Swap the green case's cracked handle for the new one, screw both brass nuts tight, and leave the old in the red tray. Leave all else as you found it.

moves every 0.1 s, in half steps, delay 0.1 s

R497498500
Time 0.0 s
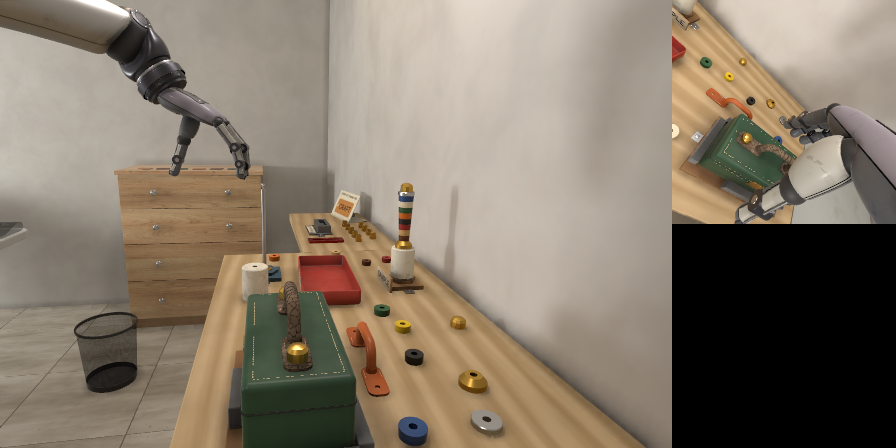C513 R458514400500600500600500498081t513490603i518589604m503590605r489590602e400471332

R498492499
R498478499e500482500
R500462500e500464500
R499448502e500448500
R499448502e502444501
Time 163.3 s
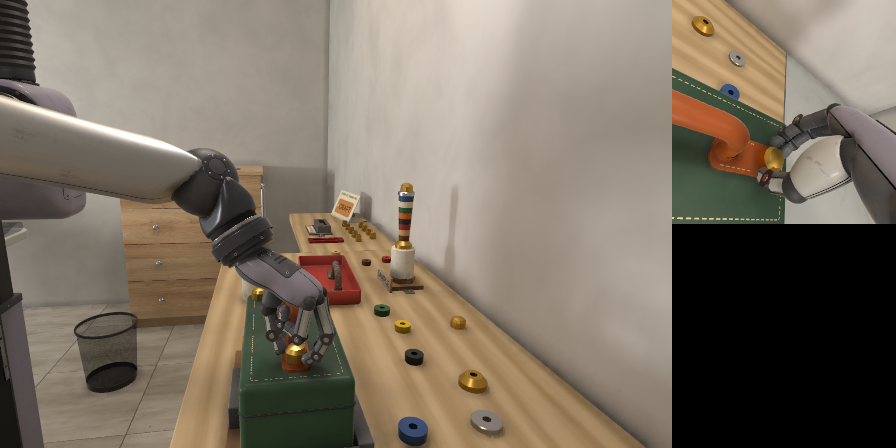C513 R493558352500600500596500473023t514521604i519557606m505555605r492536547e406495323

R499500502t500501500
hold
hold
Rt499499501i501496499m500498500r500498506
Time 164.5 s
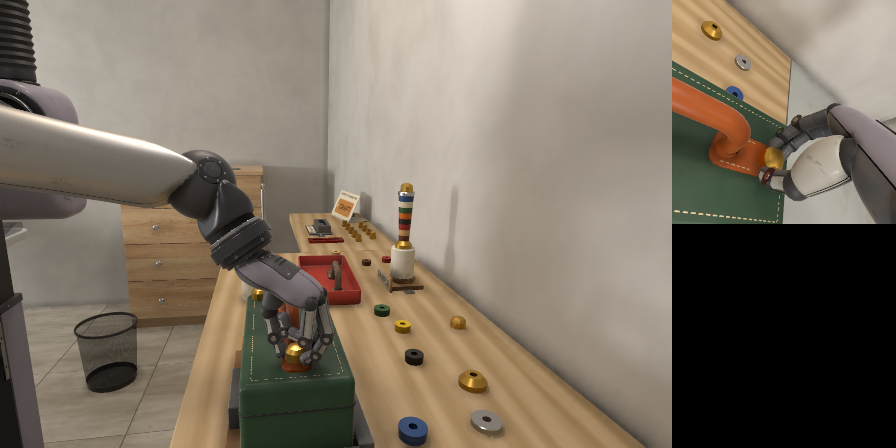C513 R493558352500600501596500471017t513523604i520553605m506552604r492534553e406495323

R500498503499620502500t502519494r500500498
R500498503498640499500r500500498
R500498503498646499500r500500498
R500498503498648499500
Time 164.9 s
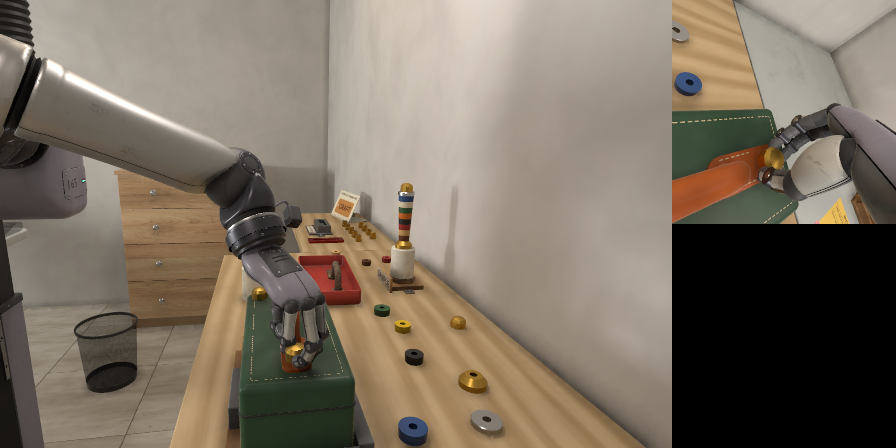C513 R493558352499600501554501416016t513523604i520552605m505551604r492534550e422483334

R500498503498648499500t502521493i499490497m500492497r500501498
R500498503498648499500
R500498503498648499500
R500498503500648500500t504521493m500491496r500501499
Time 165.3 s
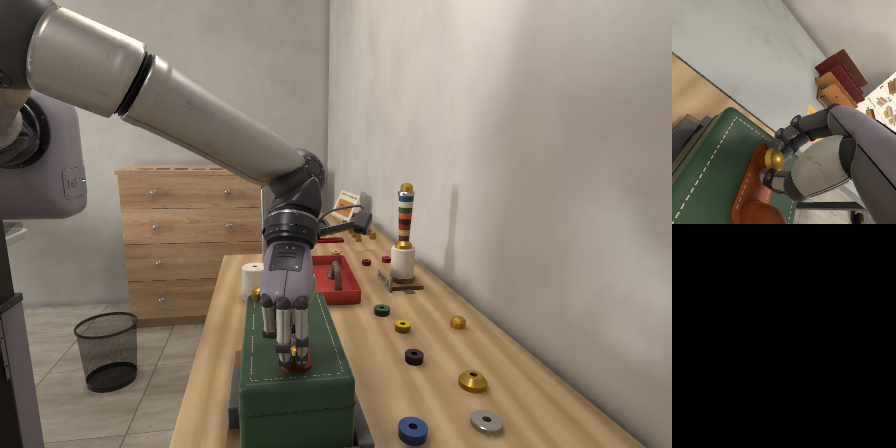C513 R493558352500600500475500403016t510523604i520551605m505551605r492535548e437482348

R500498503500650500500
R500498503500650500500
R502498501500648500500t507521493r500501499
R502498501500648500500
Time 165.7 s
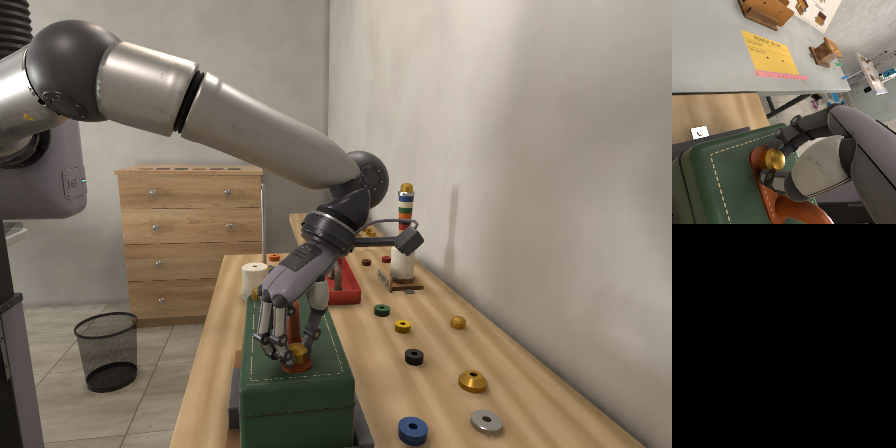C513 R493558352500600500411500454016t510523604i521552605m506552605r492536547e444490357

R502498501501648498500
R503498500501648498500
R502498497501650498500
R502498497500646500500
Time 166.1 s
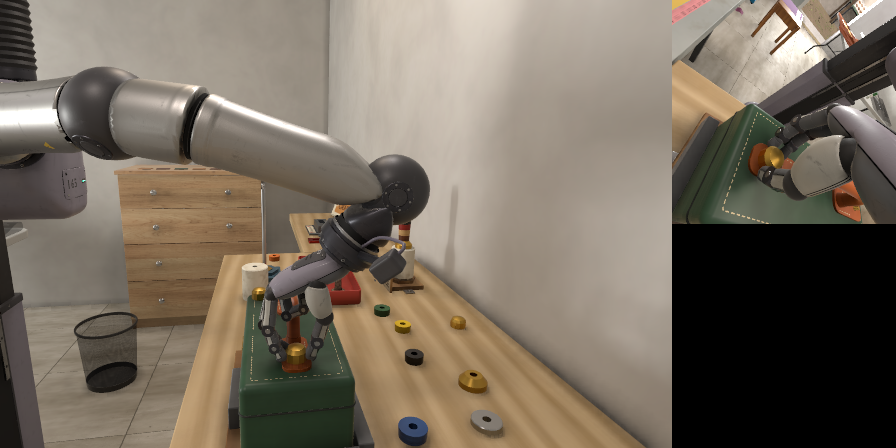C513 R493558353500600500406500533016t513524604i521553605m506552605r492537547e446498358

R501498496500614500500
hold
R500498497501530498500
hold
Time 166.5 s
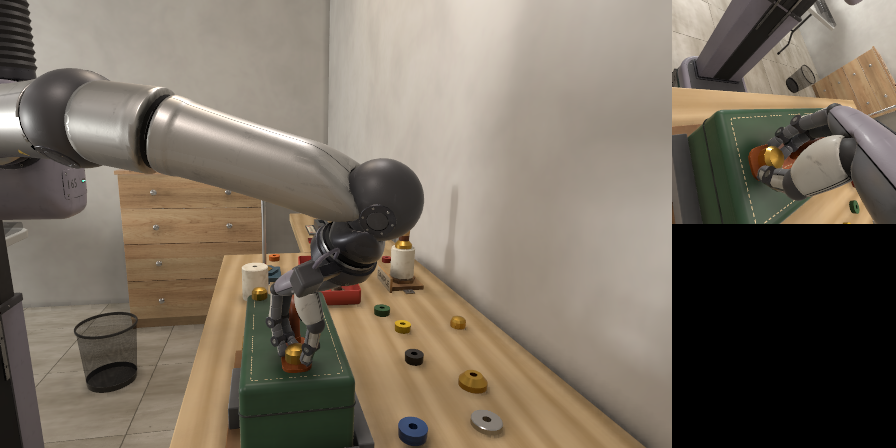C513 R493558353499600500432499573016t513524604i521553605m506552605r492537547e442498351

hold
hold
R500498497501498498500t502512497i498493498m499493498
R500498497500494500500t500502500i500499500m500499500
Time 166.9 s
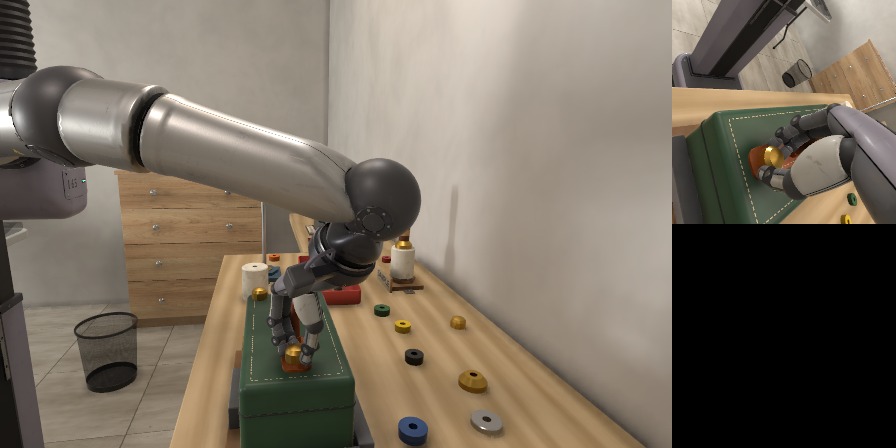C513 R493558353499600500433499574017t513524604i521553605m506552605r492537547e442498351

R500498497498488499500t500499500i500501500m500501500
R500498497498478499500t500498500i500502500m500502500
R498500499500442497500t500497499i500502499m500502499
R498500499501404498500t500498500
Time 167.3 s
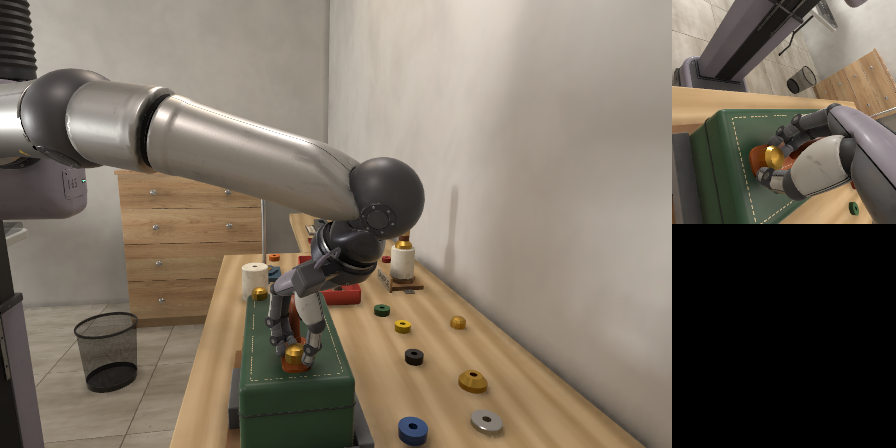C513 R494558352500600500424500565022t513521604i521557606m505556606r492537547e443499353

R497500500500374500500
R499498502499362502500
R499496502500358500500
R499496502500356500500
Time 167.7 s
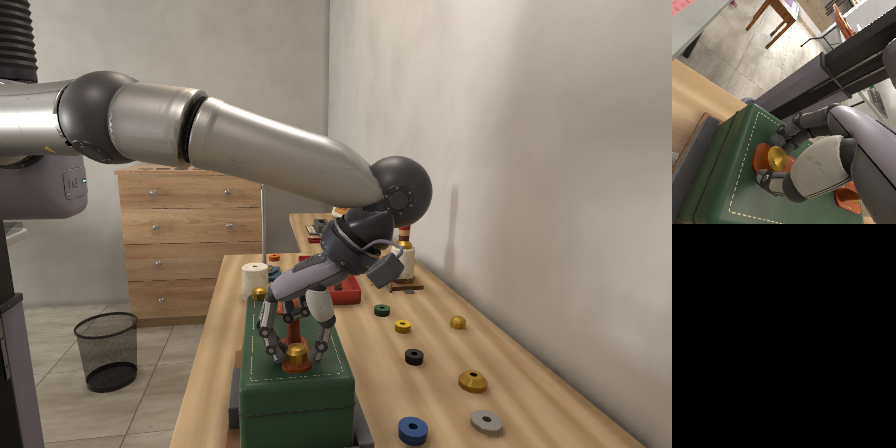C513 R494558352500600500400500498024t513520604i521557605m505557605r492537547e446496359

R497496500500356500500m501499500
R497496500498356499500
R498496503498356499500e458452448
R498496503500354500500
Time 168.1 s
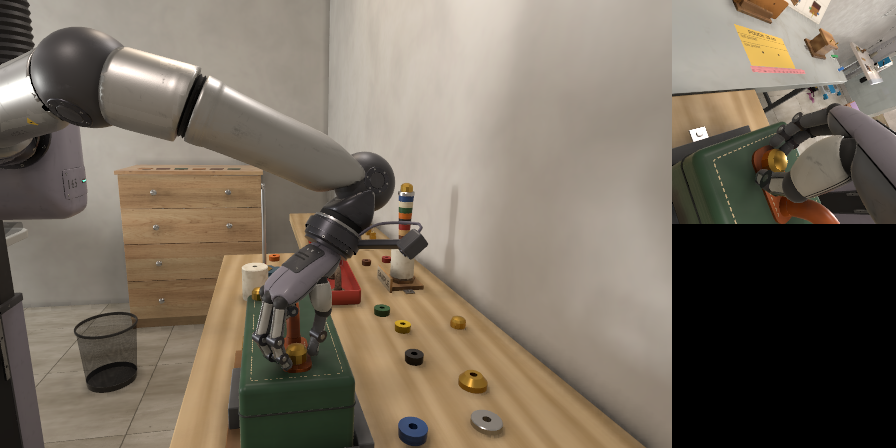C513 R494558352500600500432500427024t513520604i521557605m506556605r492537547e442487353

R498498503500354500500i500501501m499501500r500499501
R498498503500356500500t500501500r500499503
R497498505500356500500r500499503
R497498505500356500500m500501500
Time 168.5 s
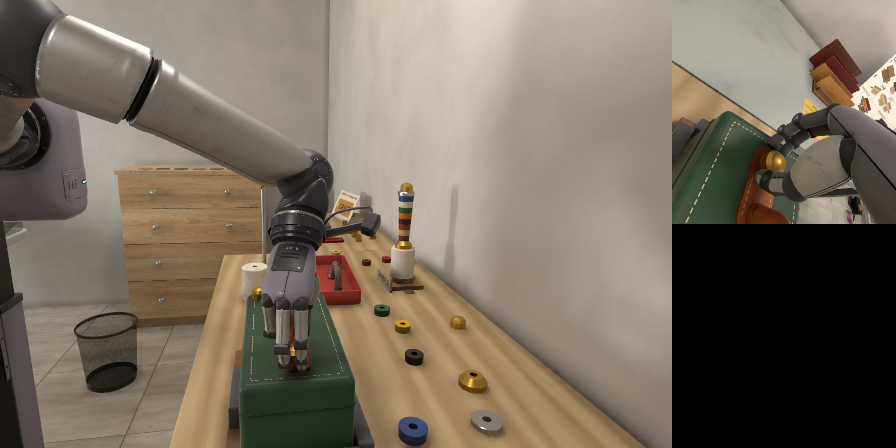C513 R494558352500600500507500400025t513519604i521558606m505557605r492536549e432482342

R497498505500356500500
R497498505500356500500
R498498503500356497500t499502500
R498498503500362497500t499502499
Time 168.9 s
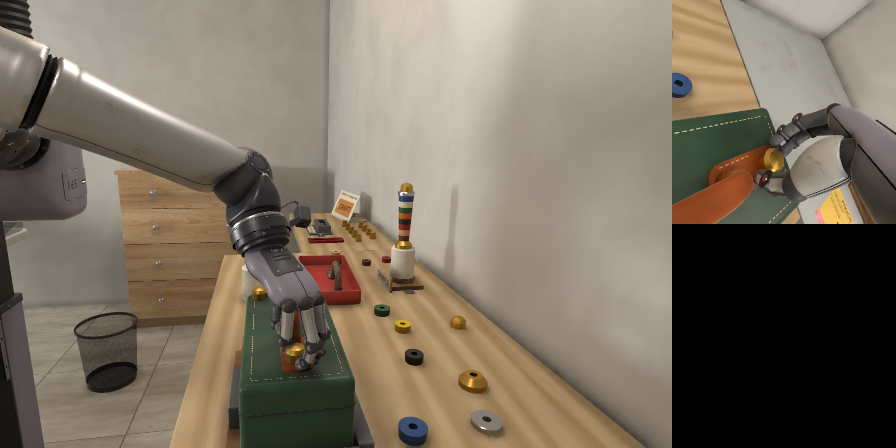C513 R493558352499600501577501436025t513520604i521558606m506558605r492535550e415487329

R499500502500400497500t500501500
R500500503498444496500
R502500501500478497500
hold
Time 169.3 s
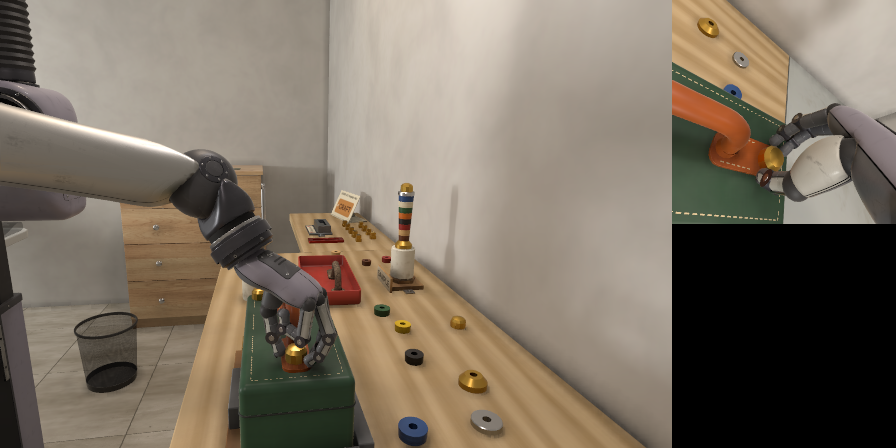C513 R493558352500600500597500475024t513521604i521558606m506558605r492535550e406496323

hold
R499498502500500500500
hold
Ri499493500m500495500r500498506
hold
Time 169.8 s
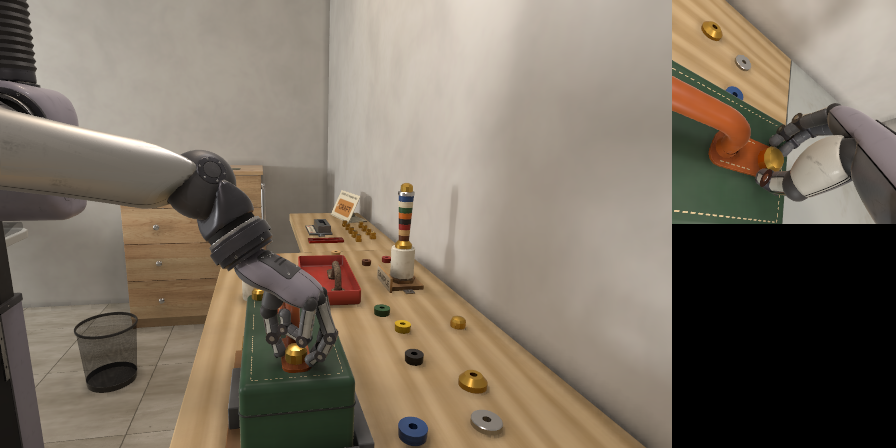C513 R493558352500600500597500475024t513521605i521558606m506557605r492535550e405497323

Ri499493499m500495500
Ri500498499m500495500
Rt500506499i499495499m500498499
Rt501514496i499492497m499495497r500500498
Rt502520494i498489496m499493496
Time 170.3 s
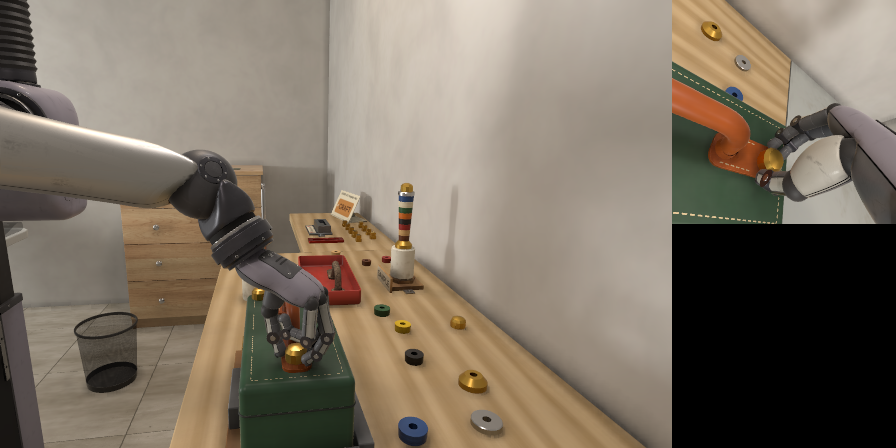C513 R494558352500600500597500475017t512522604i520552606m505552605r492533555e405497323

Rt502515496i498491497m499494497r500500497
R499498502500524500500
R499498502499566502500r500500498e547454523
R499498502499606502500i499490497r500500498
R499500502500632500500
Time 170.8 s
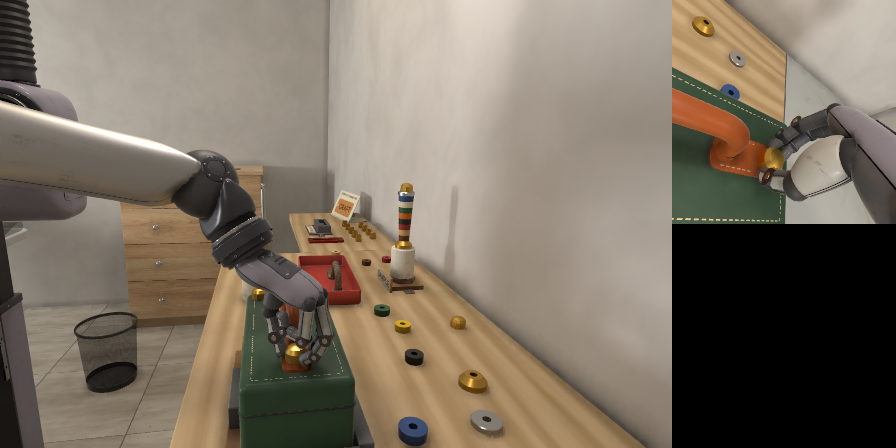C513 R493558352499600500590501457017t513523604i520553606m505552605r492533552e411491326

R499498502498642499500t501516495i498489496r500500498
R500498503498646499500t502519494i498489496m500493497r500500498
R500498503498648499500t502521493i498488496r500501498
R500498503498648499500t503521493r500501498
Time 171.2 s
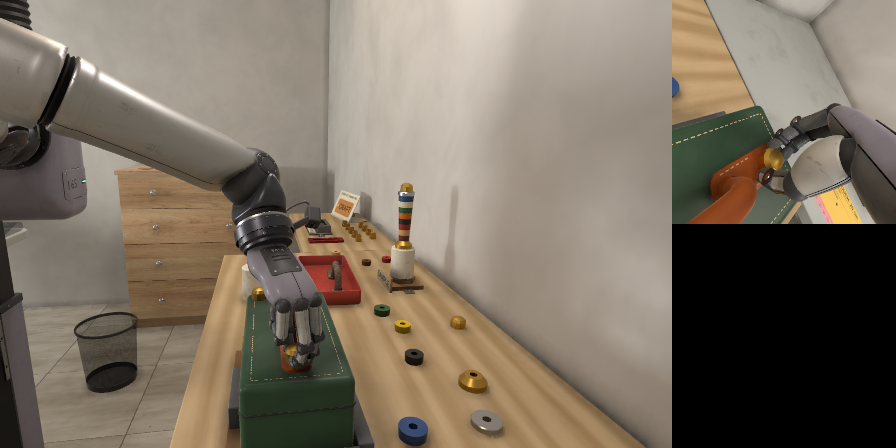C513 R493558352499600501534501406016t512522604i520551605m505551604r492534549e429482339

R500498503498648499500
R500498503500648500500t505521493m500493497r500501499
R500498503500648500500
R500498503500648500500
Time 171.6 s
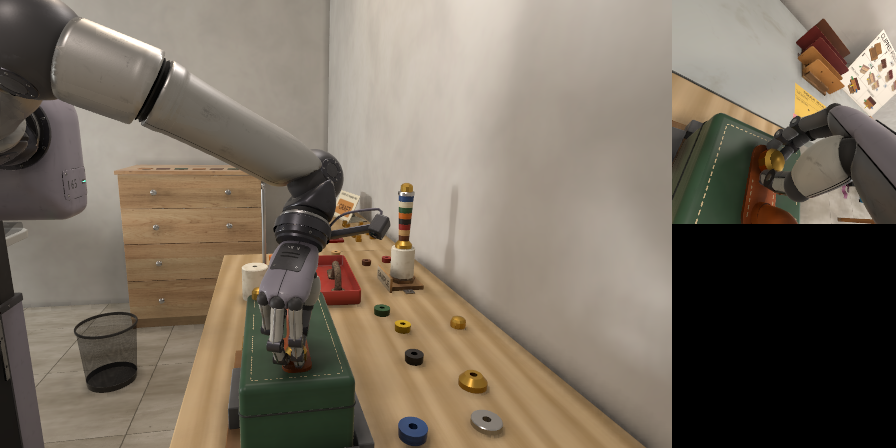C513 R493558352500600500453500412016t510522604i521551605m505552604r492535548e440485352

R500498503500648500500t507521493m500492497r500501499
R502498501500648500500
R502498501500650500500
R503498500501650498500
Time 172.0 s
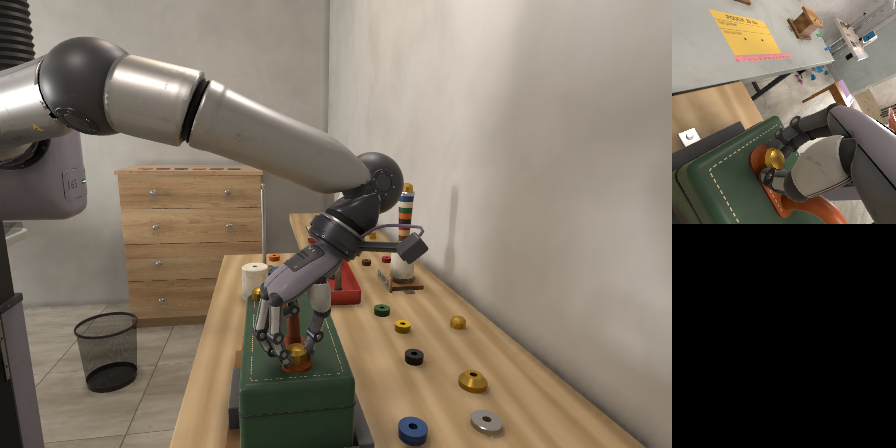C513 R493558352499600500403499475016t511523604i521552606m505553605r492536547e446494359

R501500498501648498500
R502498497501648498500
R502498497500628500500t505519493i497486495m499491496
R501498498500586500500
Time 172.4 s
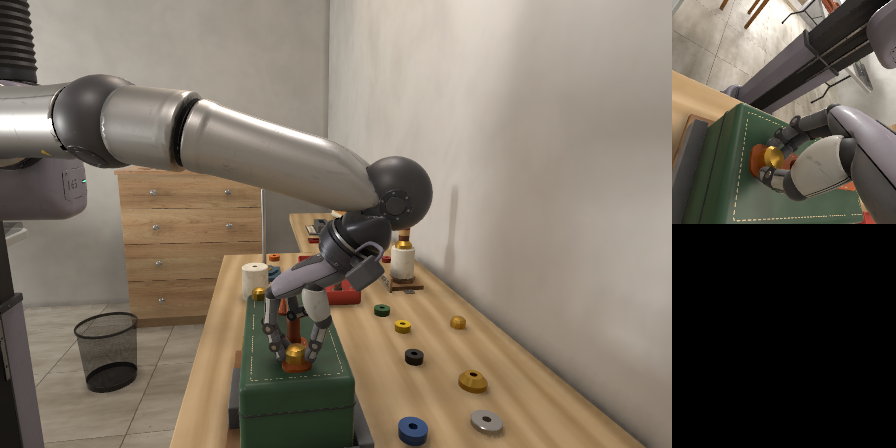C513 R493558353500600500415500553016t512523604i521552606m506552605r492536547e444499354

hold
R500498497
hold
hold
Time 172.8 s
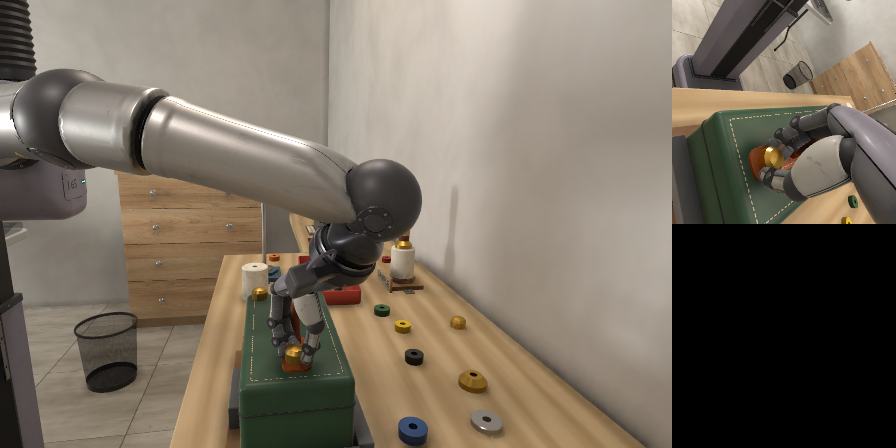C513 R493558353499600500433499574016t511524604i521552606m505552605r492536547e442498350

Rt505516495i497489496m500493497
R500498497501496498500t502506499i499496499m500497499
R500498497500488497500t500499500i500501500m500501500
R501498498498478499500t500498500i500502500m500501500
R500498500498452499500t500497500i500503500m500502500
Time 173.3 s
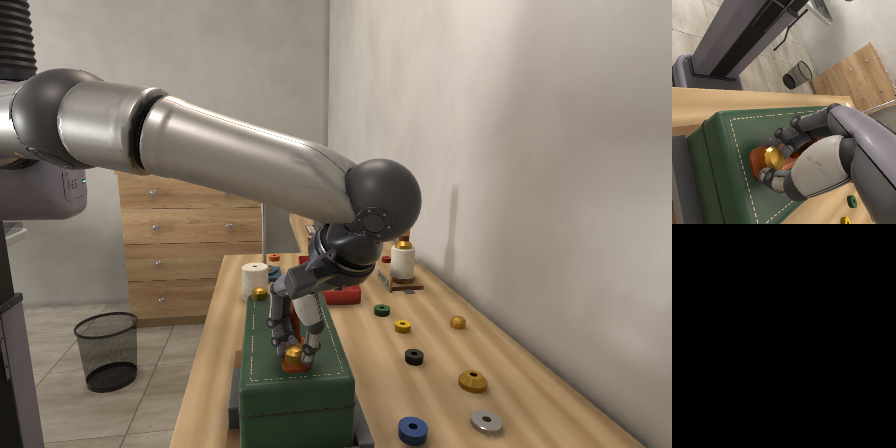C513 R493558352500600500431500572019t511522604i521554606m505554605r492536547e442499351

R500500500500426500500
R499500502500406500500t500499500
R499498502500402500500m500500499
R497496500500426500500m500500499
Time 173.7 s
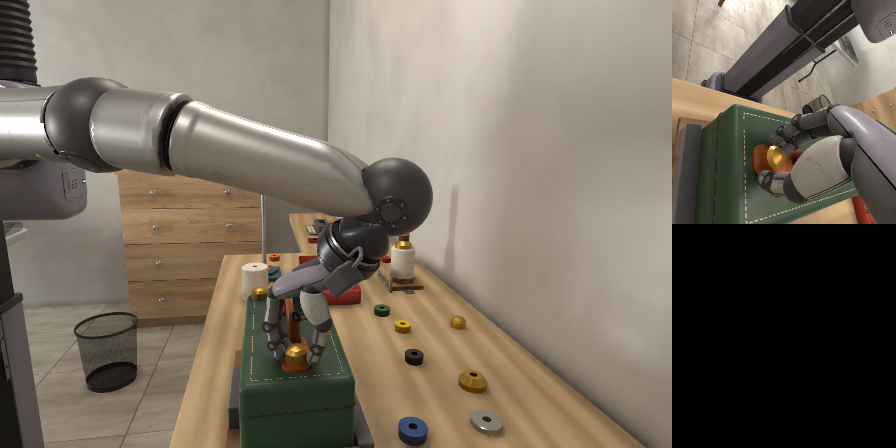C513 R494558352500600500408500539024t511520604i521557606m505556605r492536547e446499358

hold
R497498500500482500500
hold
hold
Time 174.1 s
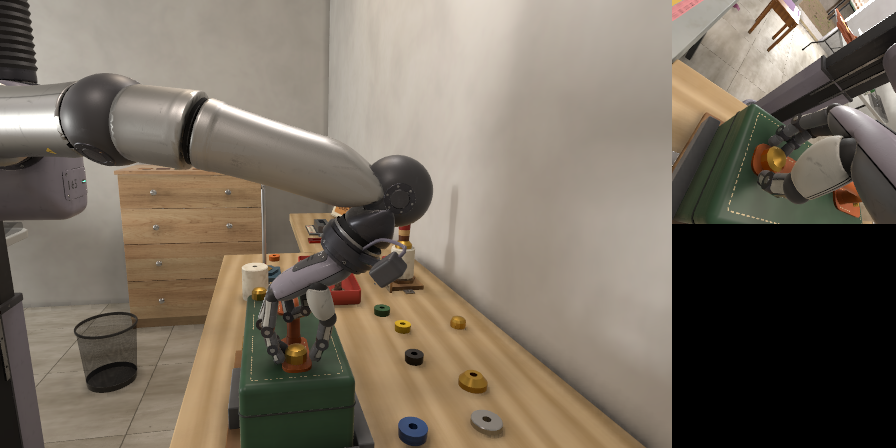C513 R494558352500600501401500515024t511520604i521557606m505557605r492536547e447498359

hold
Rt502504501i499492500m500501501r500498509
R496498502i499492499
Rt501504501i499496499
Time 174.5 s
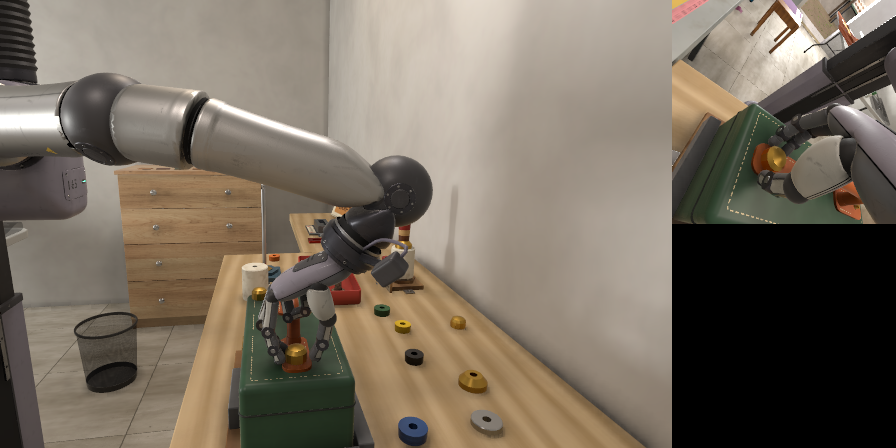C513 R494558352500600500401500514021t512522604i521555607m505558605r492534551e446498359

R498498503t500501500i499494499
Rt501509498i498491498m500496499r500500499
Rt502517494i498487496m500492497r500500497
Rt502522492i497485495m500490496
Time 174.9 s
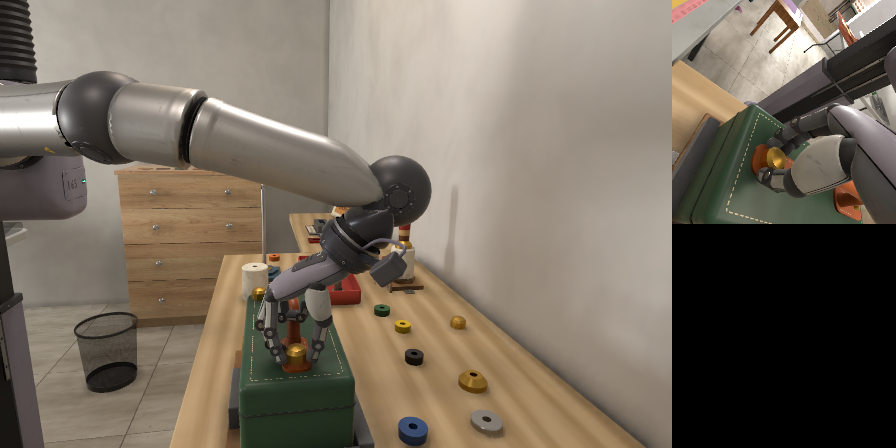C513 R493558352500600500401500514018t512523605i521553607m505556605r492534555e446498359

Rr500500498
Rt502521492i496485494m500492497r500500498
Rr500500498
Rr500500498
hold
R499496504500522500500t501521492r500500498
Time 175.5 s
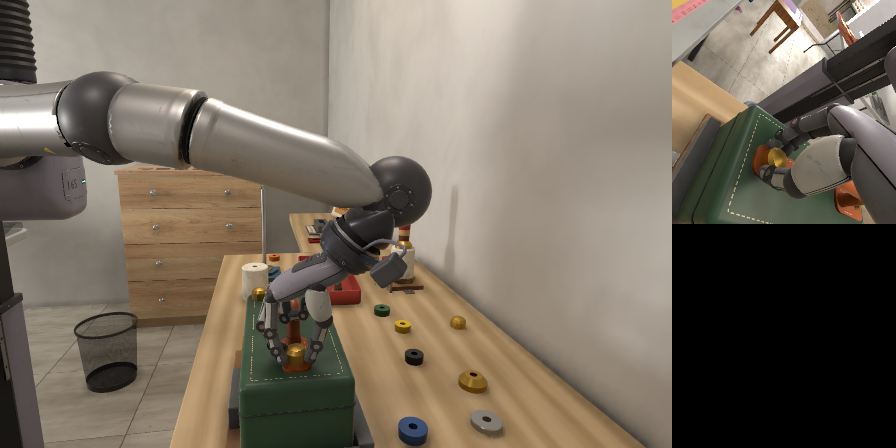C513 R493558352500600500401500514016t513525604i520552606m505555604r492534550e446498359

R499496504500558500500
R499496504500594500500
R498498503500614500500i498485495r500501498
R498496503500602500500
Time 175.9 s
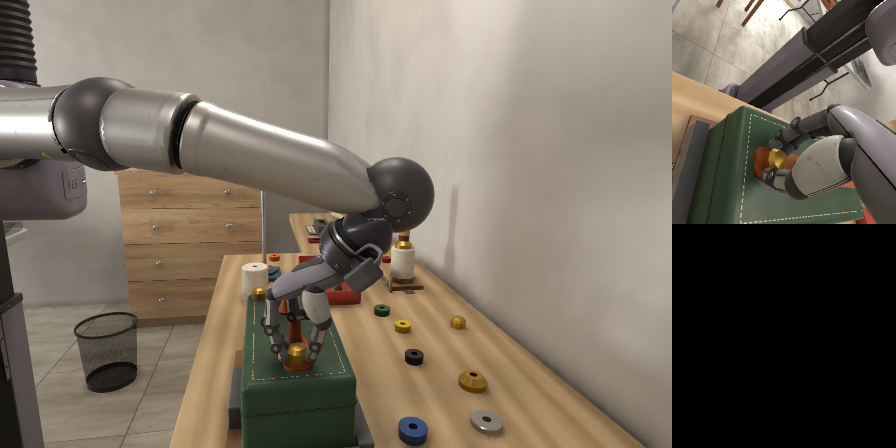C513 R493558352500600500415500552015t507525604i520550606m506556605r492534548e445499355

R498496503500566500500t509521493i498488496m499489496
R499496504
R499496504500512500500t513520493i497491497r500501499
Rt514521493
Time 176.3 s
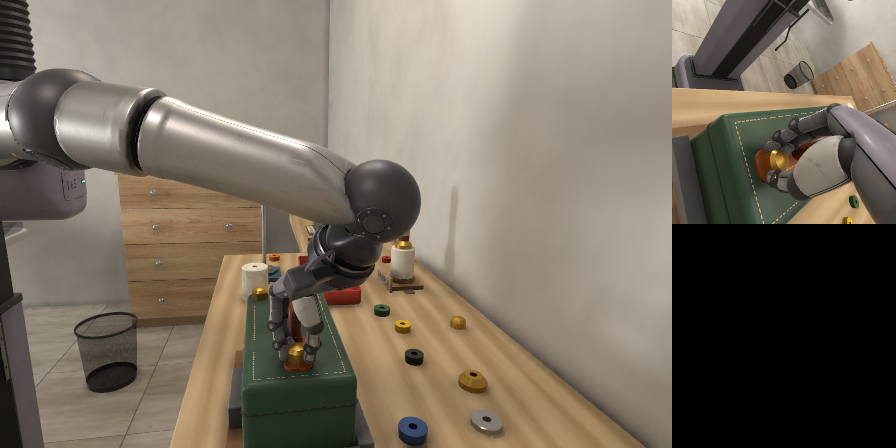C513 R493558352499600500433500574013t504526603i521548605m505556605r492535547e441498350

R499496504501502498500
Rt515521493i497490496
hold
Rt512516495i497492497m499491497
Rt504506499i499497499m500497499
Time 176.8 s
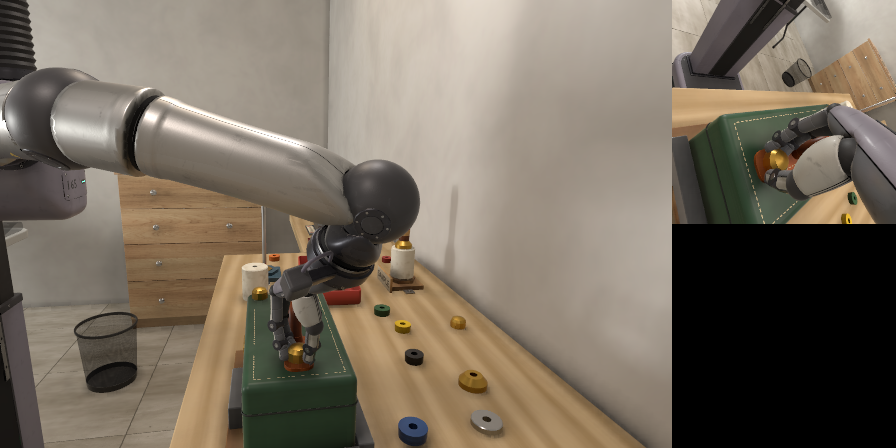C513 R493558352500600500434500575014t506525604i521548606m505556605r492536546e441498350

R499494504t499499500i500501500m500501500
R499492504t500498500i500502500m500502500
R500488503t500497500i500503500m500503500
R499476502t500496500i499504500m500504500
R499462502500498500500t504493500i499512499m500507500r500499504
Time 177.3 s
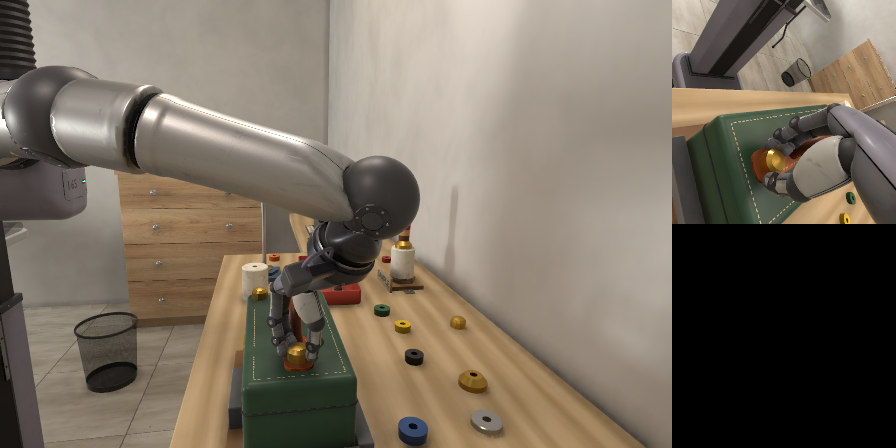C513 R494557352500600500434500575022t505522604i522553606m505560605r492536546e441498350

R495438507500492500500t505495500i499512498m500503500r500499505
R491422513500478500500t505497501i499507499m501500500r500500505
R481428538498444499500t504499501i499501500m500498500r500499505
R472446564498410499500m500499500
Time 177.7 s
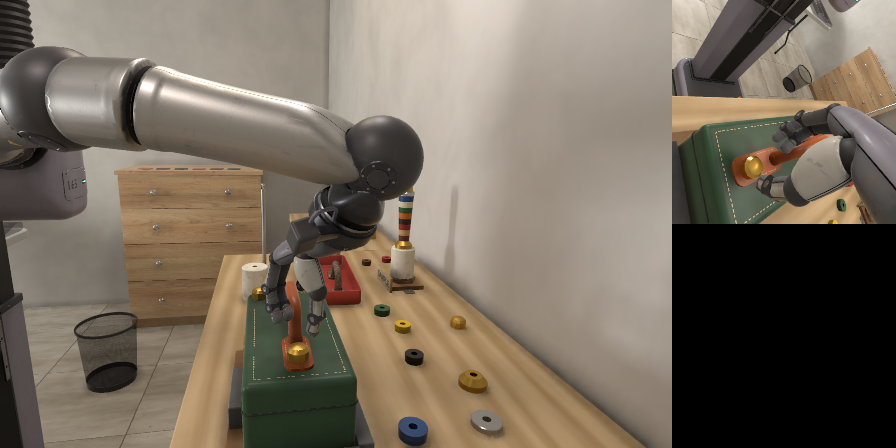C513 R493546354500600500426500567033t511517604i520563605m505562605r492535552e440492349

R465470585500384500500r500499503
R462486596499372502500
R460496599499368502500e507444539
R457498599500368500500e508426552
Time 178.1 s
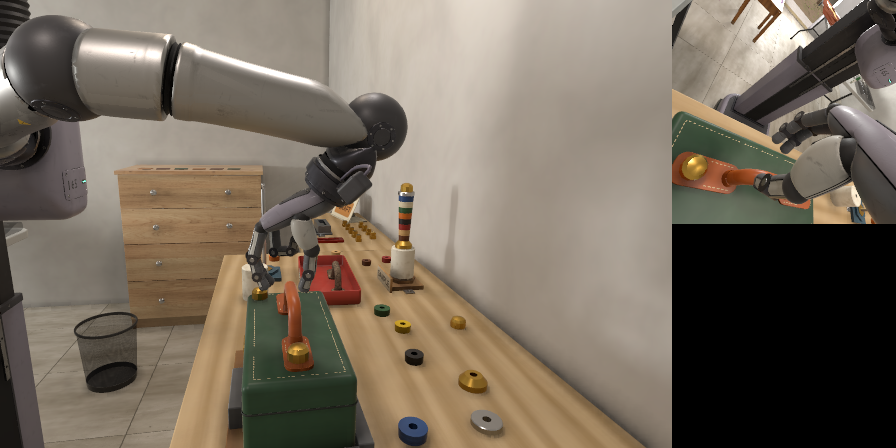C513 R488543369500600500400500505033t512516605i520562605m505562605r492534555e441485353

R457498599500370500500e503420558
R455500598500370500500e499422560
R457502597499370502500e495434555
R459506593499368502500
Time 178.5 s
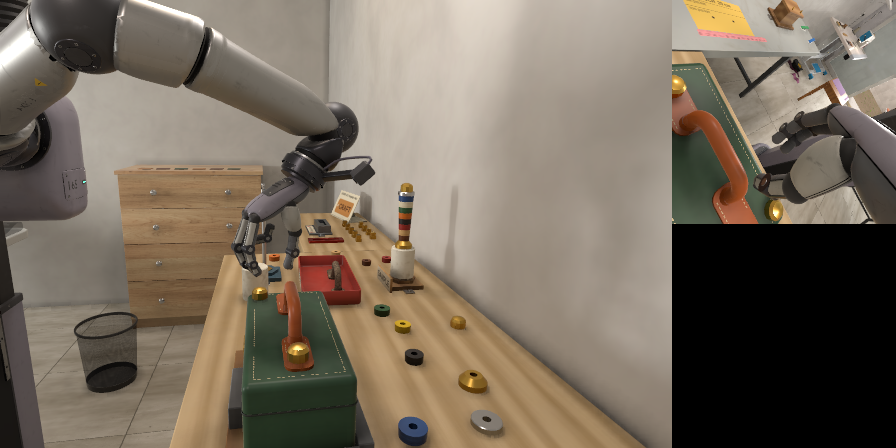C513 R481543385501600500423500437033t512516605i520562605m505562605r492534555e442473363

R463520581499368502500
R470536567500374500500
R481544545500406500500
R487542525502442501500
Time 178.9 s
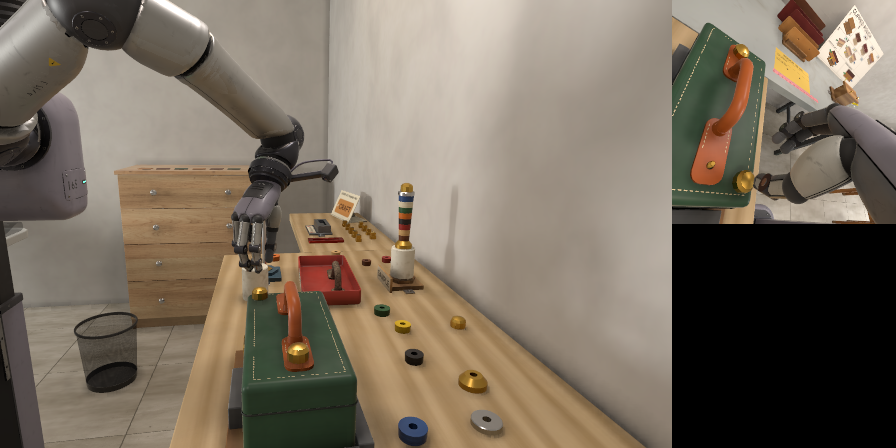C513 R476548396500600500481500402033t512516605i520562605m505562605r492534555e441468368

R495530511
hold
hold
hold
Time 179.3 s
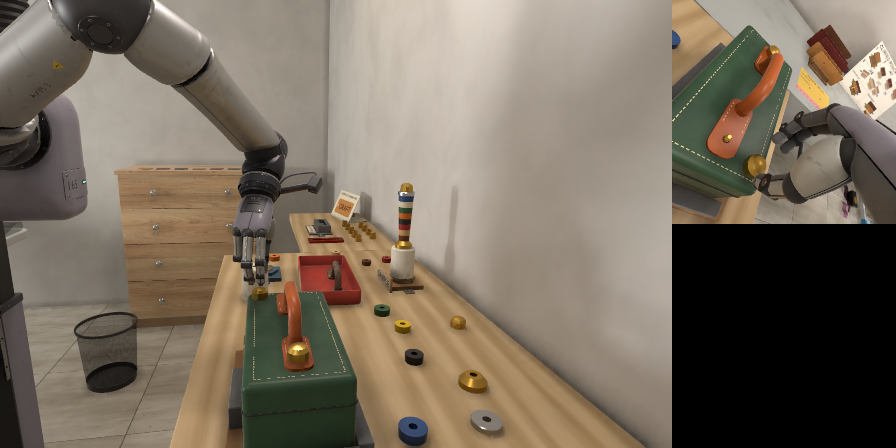C513 R476552397499600500492500400033t512516605i520562605m505562605r492534555e442469368

hold
R499510502t501504499i500499500m500499500
R498522503t501511498i499496499m500496499r500500499
R498530503t501504499i500499500m500498500r500499500
R498532503t501510498i500495499m500495499r500500498
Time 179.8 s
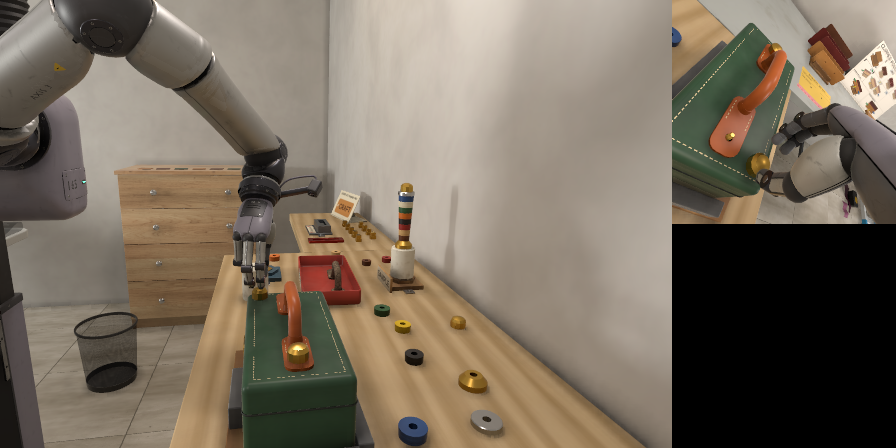C513 R476555397499600500492500400023t513523603i519560605m505559605r492534555e443471369

R499528502t500495501i500501501m500501501r500500501
R499520502
R499512502r500500501
Rm500501500
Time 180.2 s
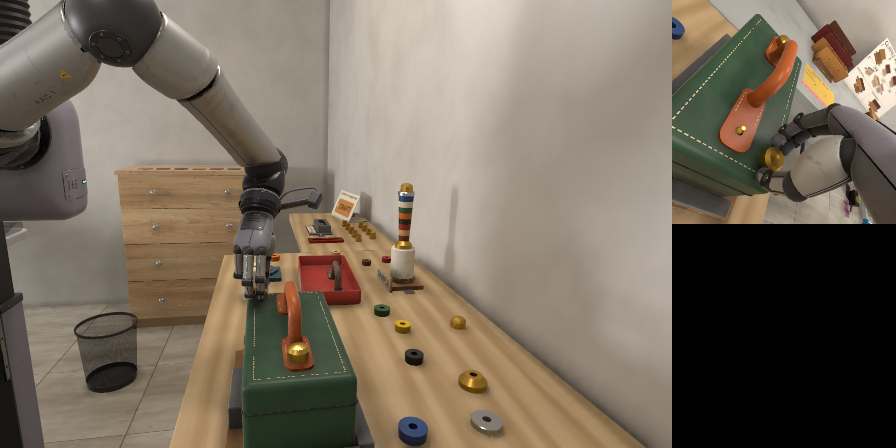C513 R476559397499600500492500400028t513520604i520560606m505560605r492534556e444473370

hold
hold
R497500500
R497500498
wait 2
